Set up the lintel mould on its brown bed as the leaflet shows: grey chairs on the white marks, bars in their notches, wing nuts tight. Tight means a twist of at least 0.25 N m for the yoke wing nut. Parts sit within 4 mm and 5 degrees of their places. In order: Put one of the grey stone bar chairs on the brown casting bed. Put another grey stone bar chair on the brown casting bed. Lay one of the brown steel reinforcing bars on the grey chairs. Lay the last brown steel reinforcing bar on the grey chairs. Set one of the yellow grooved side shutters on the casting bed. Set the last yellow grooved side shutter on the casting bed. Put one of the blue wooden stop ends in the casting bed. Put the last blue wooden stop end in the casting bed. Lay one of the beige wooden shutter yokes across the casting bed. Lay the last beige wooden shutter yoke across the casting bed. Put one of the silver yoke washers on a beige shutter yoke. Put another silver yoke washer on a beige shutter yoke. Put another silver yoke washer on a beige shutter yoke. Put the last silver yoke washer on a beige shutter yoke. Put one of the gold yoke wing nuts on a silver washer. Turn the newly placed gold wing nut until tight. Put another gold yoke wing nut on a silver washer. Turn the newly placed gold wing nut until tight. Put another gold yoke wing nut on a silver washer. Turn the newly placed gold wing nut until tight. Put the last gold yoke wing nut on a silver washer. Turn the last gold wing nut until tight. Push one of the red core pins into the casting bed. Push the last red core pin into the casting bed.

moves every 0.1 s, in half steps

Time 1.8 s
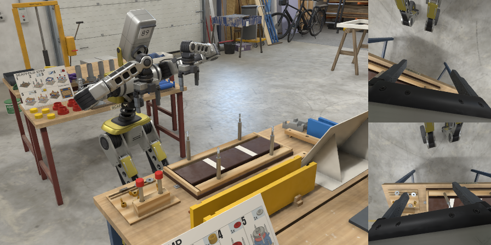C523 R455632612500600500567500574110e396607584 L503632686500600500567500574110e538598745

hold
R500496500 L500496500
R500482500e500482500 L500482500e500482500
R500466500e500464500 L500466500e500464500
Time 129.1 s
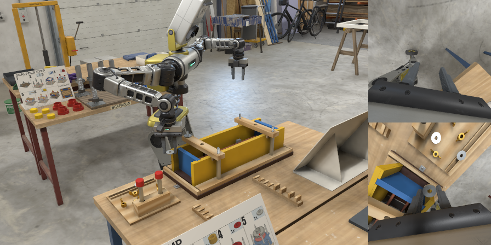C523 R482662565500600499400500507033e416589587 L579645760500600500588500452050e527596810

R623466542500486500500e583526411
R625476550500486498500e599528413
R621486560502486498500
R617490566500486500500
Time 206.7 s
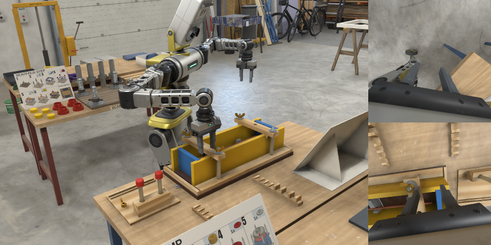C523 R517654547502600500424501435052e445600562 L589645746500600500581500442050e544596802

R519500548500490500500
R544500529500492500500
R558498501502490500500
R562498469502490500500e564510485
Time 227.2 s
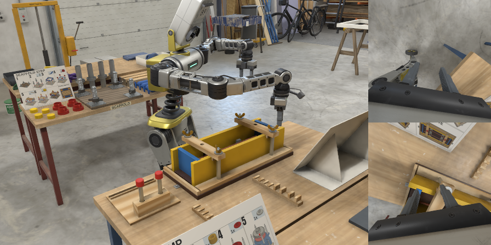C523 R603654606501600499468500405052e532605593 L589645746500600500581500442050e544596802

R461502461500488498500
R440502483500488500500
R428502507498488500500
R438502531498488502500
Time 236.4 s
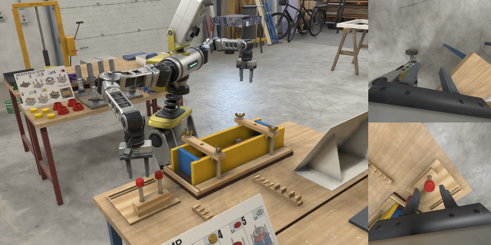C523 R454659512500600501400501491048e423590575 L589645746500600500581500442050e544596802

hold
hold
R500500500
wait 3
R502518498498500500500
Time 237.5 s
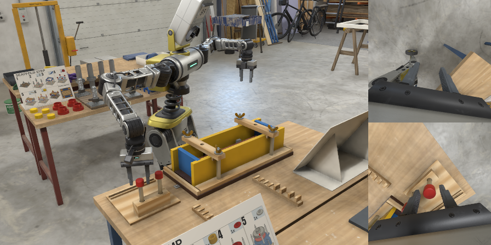C523 R454666511500600500400500491048e424591574 L589645746500600500581500442050e544596802

hold
hold
hold
R500500500498502500460
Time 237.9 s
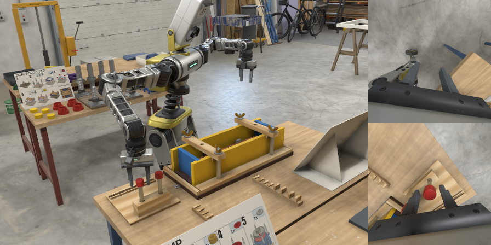C523 R454667511500600500400500491048e424591574 L589645746500600500581500442050e544596802

R500500500498502500460
R500500500500500500460
hold
R500490500
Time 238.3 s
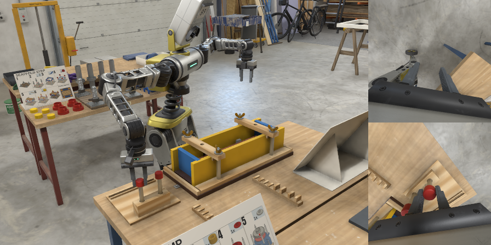C523 R454667511500600499400500492029e424591574 L589645746500600500581500442050e544596802

R500472500
R500448500
R500422502e486496512
R508402510
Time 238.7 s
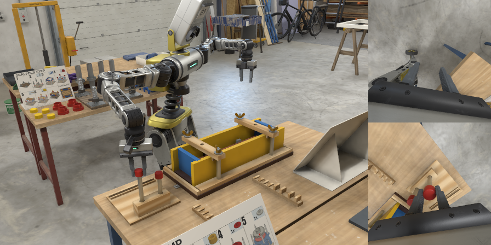C523 R454654511500600499400500492029e422590575 L589645746500600500581500442050e544596802

R520388524
R537390540
R547400551
R559424563e496498504
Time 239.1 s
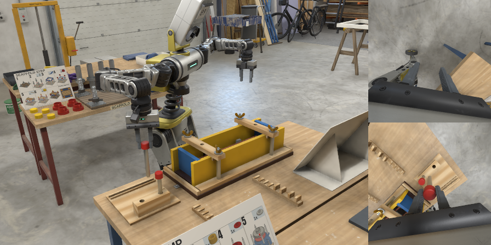C523 R462631520500600499400500492029e420587578 L589645746500600500581500442050e544596802

R573458577e498502502
R585482589e500508498
R589494595
R591498597
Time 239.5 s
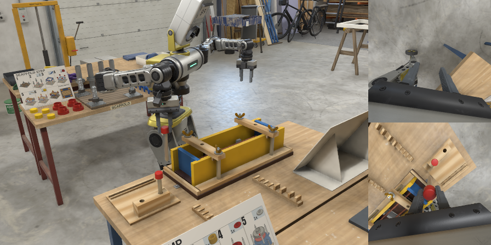C523 R478627536500600499400499492029e420588577 L589644746500600500581500442050e544596802

R591502597
R591502597
R593502599
R589502595
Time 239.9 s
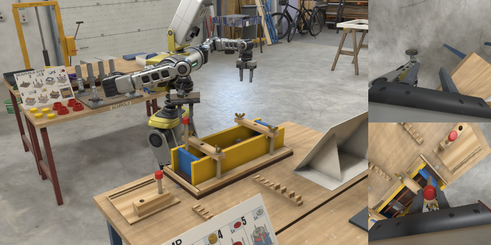C523 R500627559499600499400499492029e429592570 L589645746500600500581500442050e544596802

R585502589
R571502575
R551504553
R528504532
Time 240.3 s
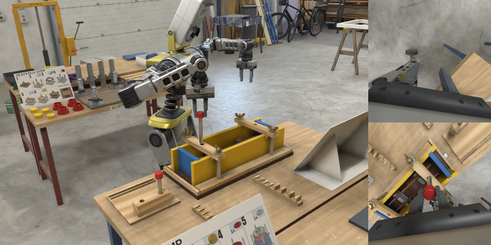C523 R513628573500600499400500492029e446599562 L589645746500600500581500442050e544596802

R512502514
hold
hold
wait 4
R498504500
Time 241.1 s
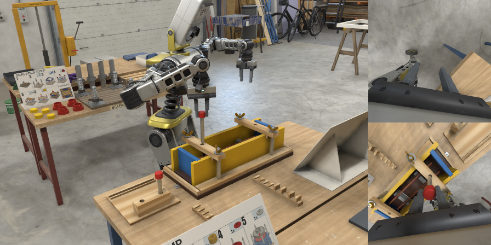C523 R514629574500600499400500492029e448600561 L589645746500600500581500442050e544596802

R496510498500498500500
R496514498498498500500
R498512500
R500506500
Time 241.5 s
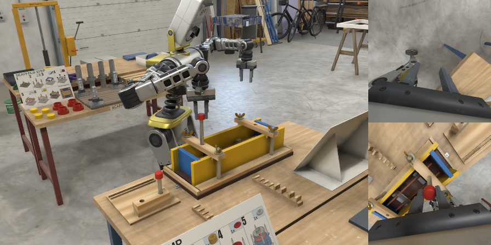C523 R513631574500600499400500491029e446600562 L589645746500600500581500442050e544596802

hold
hold
hold
R500518500
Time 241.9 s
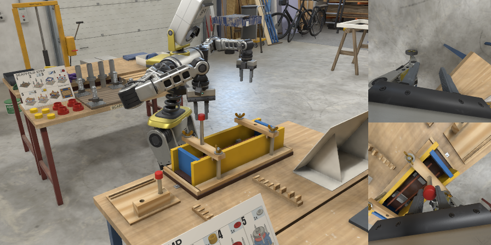C523 R513631574500600499400500491029e446600562 L589645746500600500581500442050e544596802

R500540500
R498554500
R500560500
R500562500
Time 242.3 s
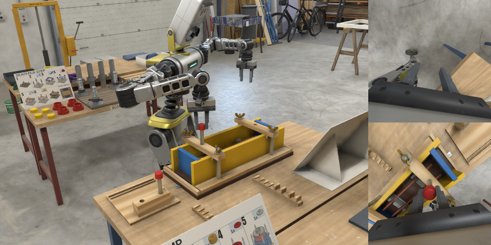C523 R513644574500600499400500491029e443599563 L589645746500600500581500442050e544596802

R500562500
R500562500
R500560500
R500546500
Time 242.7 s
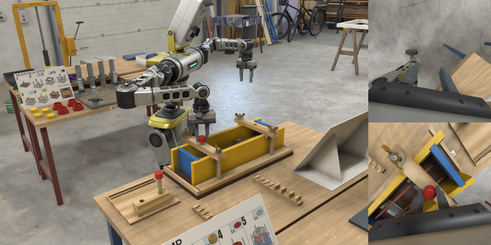C523 R513656574500600499400500491029e442600563 L589645746500600500581500442050e544596802

R500530502
R500514502
hold
hold
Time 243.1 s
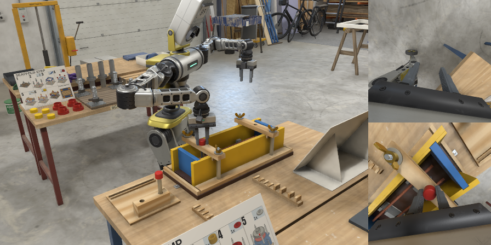C523 R513660574500600499400500491029e442601563 L589645746500600500581500442050e544596802

R500502500500500500515
hold
hold
hold
R500492500
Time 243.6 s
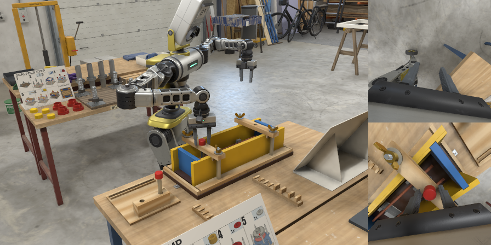C523 R513660574500600499400500491044e442601563 L589645746500600500581500442050e544596802

R500474500
R496456496500500500504
R490442488
R476450472
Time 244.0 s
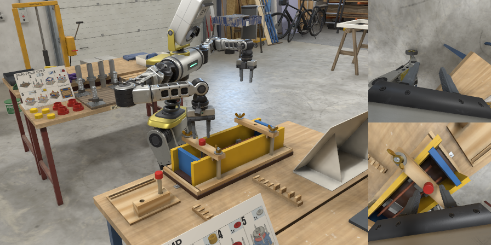C523 R512650572500600498400500491048e441599564 L589645746500600500581500442050e544596802

R459474451
R443500429e440464531
R431514415502500500500
R425520407
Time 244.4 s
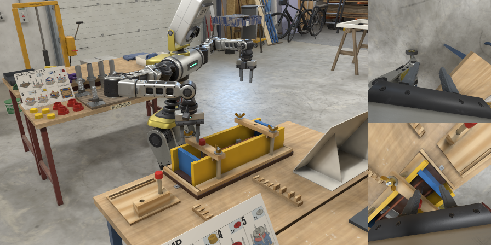C523 R499651557500600500400500491048e429591570 L589645746500600500581500442050e544596802

R423522405
R423522405
R423522407500500500500
R425520409
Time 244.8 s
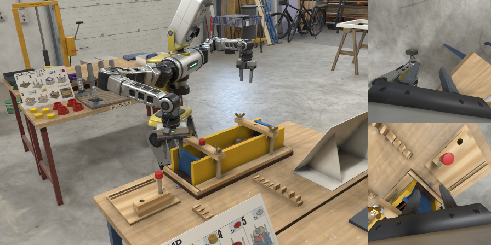C523 R484655539500600500400500491048e423586575 L589645746500600500581499442050e544596802

R431520415
R443516431
R459512451
R478506472
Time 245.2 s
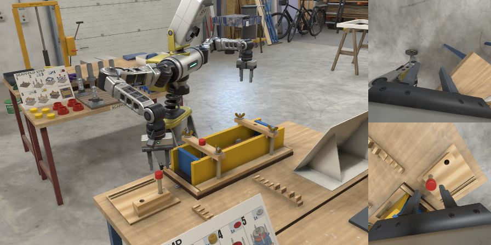C523 R471658523500600500400500491048e423586575 L589645746500600500581499442050e544596802

R492502490
hold
R500500500
Re498508500
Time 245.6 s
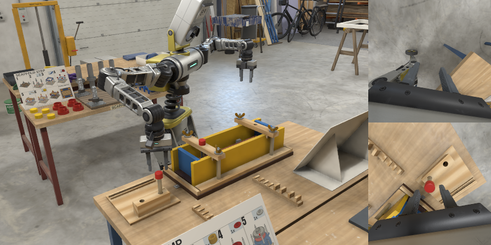C523 R470659522500600500400500491048e424586575 L589645746500600500581500442050e544596802

hold
hold
hold
R502520502
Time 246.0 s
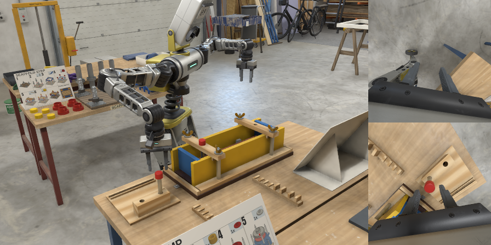C523 R470659522500600500400500491048e423587575 L589645746500600500581500442050e544596802

R502538502500502500500
R502540500
R500530500
R500516500
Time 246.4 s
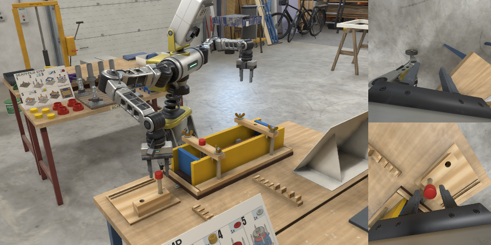C523 R470667523500600500400500492048e425588574 L589645746500600500581500442050e544596802

R500506500
hold
hold
R500500500500500500460
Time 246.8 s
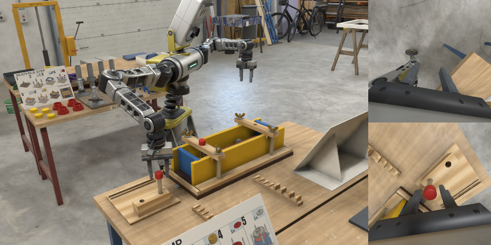C523 R470667523500600500400500492048e425588574 L589645746500600500581500442050e544596802

R500500500500500500460
R500500500500500500460
hold
R500496500
R500482500
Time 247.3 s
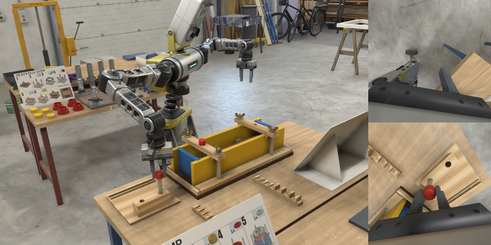C523 R470666523500600500400500492029e425588574 L589645746500600500581500442050e544596802

R500462500
R500436500
R502416502
R516412516
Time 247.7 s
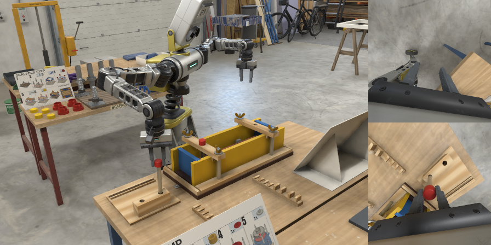C523 R471652523500600500400500492029e423586576 L589645746500600500581500442050e544596802

R534418532
R561432553e504504496
R579446571e512512488
R589452579e524520478
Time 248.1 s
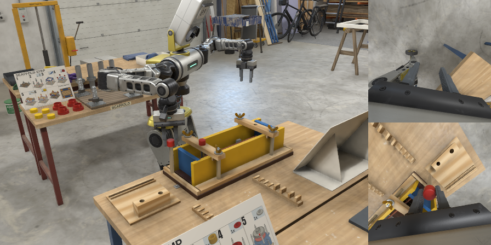C523 R485638535500600499400500492029e423586575 L589645746500600500581500442050e544596802

R589454581e536528470
R591458583
R593464585
R595470585
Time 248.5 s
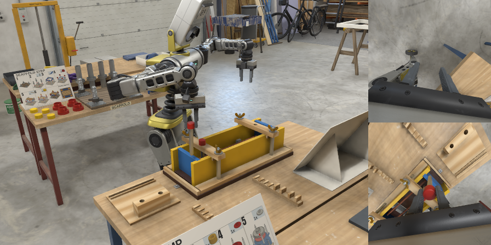C523 R502630551500600499400500492029e434593567 L589645746500600500581500442050e544597802

R597478585
R597488587e616550462
R597494587e616526474
R597496587e616506484
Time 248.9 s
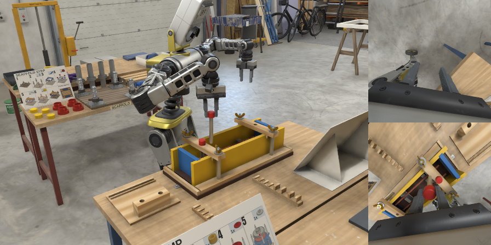C523 R523627569500600500400500492029e458603559 L589645746500600500581500442050e544597802

R597498589e616494494
R597498589502500498500e612474505
R597498587e604458513 Le498492498
R595500587e598448521
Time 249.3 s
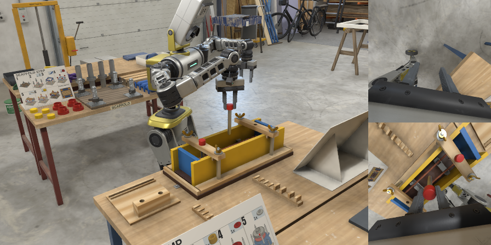C523 R544627588500600500400500491029e483598559 L589645746500600500581500442050e544596802

R595500587e598436533 Le500506500
R597498587e599444543
R597498585e603464555
R591500583e599484561
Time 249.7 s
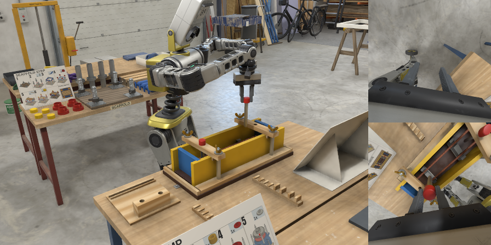C523 R567627609500600500400500492029e505587568 L589645746500600500581500442050e544596802

R583502575
R563504557
R542504537
R520504516
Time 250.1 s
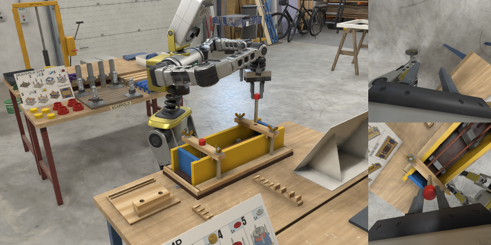C523 R579627620500600500400500492029e520586579 L589645746500600500581500442050e544596802

hold
R500500498
hold
hold
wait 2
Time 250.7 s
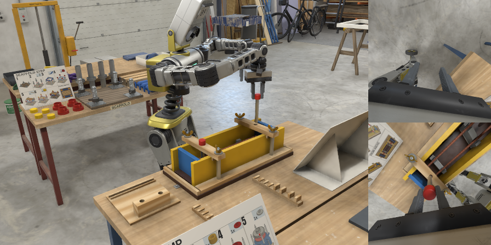C523 R579628620501600500400501492029e520587580 L589645746500600500581500442050e544596802

R498506502498500500500
R496514504
R494516502498500500500
R496514500
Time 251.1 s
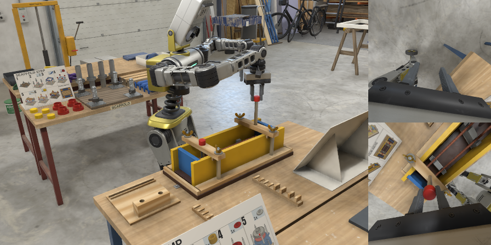C523 R578631620501600499400500492029e520588579 L589645746500600500581500442050e544596802

hold
R500502502
hold
hold
R500518500
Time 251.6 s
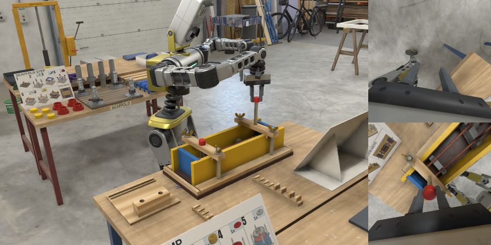C523 R579632620501600499400501492029e520588579 L589645746500600500581500442050e544596802

R500538500
R500554498
R500560498
R500564500
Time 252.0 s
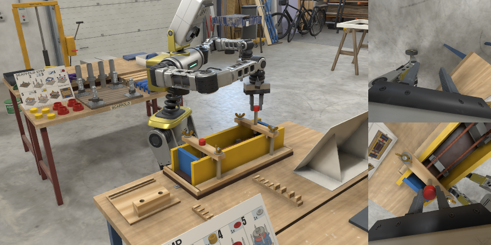C523 R579642620501600499400501492029e520594578 L589645746500600500581500442050e544596802

R500564500
R500562500
R500560500
R498546500
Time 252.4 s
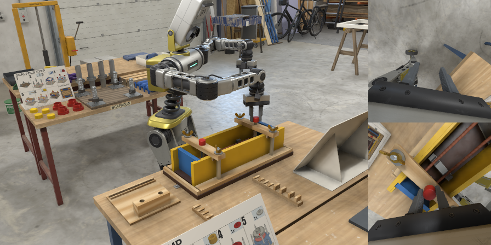C523 R579657620501600499400500492029e520600578 L589645746500600500581500442050e544596802

R498530500
R500514500
R500504500
hold
hold
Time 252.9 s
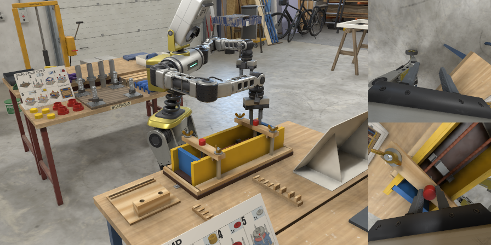C523 R578660620501600499400501492029e520602578 L589645746500600500581500442050e544596802

R500502500500500500515
hold
hold
hold
R500490500
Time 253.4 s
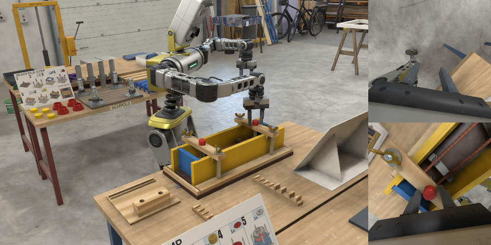C523 R578660620501600499400501492044e520603578 L589645746500600500581500442050e544596802

R500474500
R496452496500502500506
R486436490
R466438478500506500500
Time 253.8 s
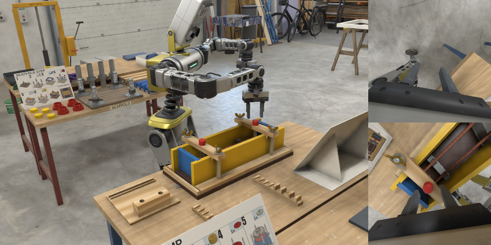C523 R577651619501600499400501493050e519598577 L589645746500600500581500442050e544596802

R439454461500512500500
R417470445500516500500
R403478437500518502500
R397478433500518502500
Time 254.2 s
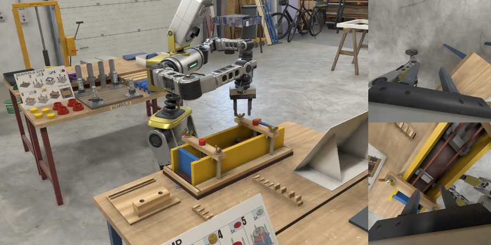C523 R558643607501600499400501505050e503595566 L589645746500600500581500442050e544596802

R397478431500518502500
R395480433502520502500e378490466
R395480433502520502500
R397480433500520502500
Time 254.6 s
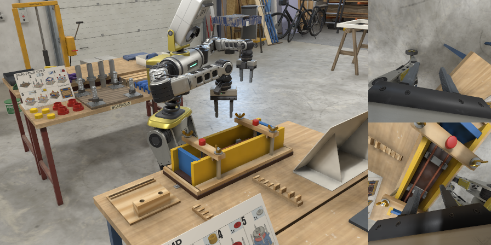C523 R535638593501600499402501519050e476594558 L589645746500600500581500442050e544596802

R397480431500520502500
R397478431500518502500
R395480431500518502500
R399480435500518500500
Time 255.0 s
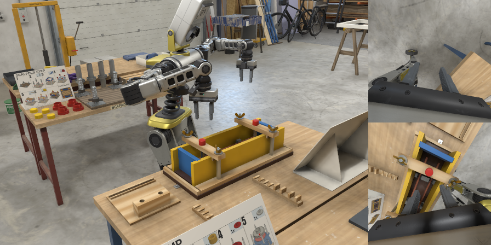C523 R513634578500600499406500533050e448596561 L589645746500600500581500442050e544596802

R405482439500518500500
R423484449500514502500
R446488463500510502500
R468494478500506502500
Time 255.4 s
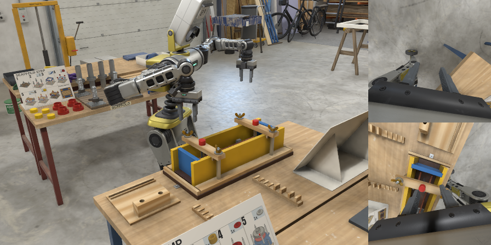C523 R498631569500600500409500542050e431598569 L589645746500600500581500442050e544596802

R488498490
hold
hold
R500500500
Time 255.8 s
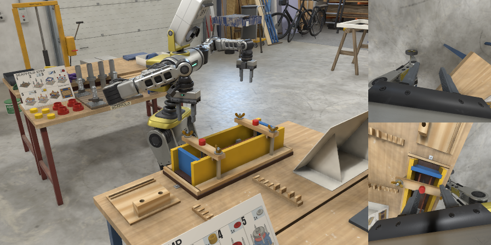C523 R498630568500600500409500542050e429598570 L589645746500600500581500442050e544596802

hold
hold
hold
hold
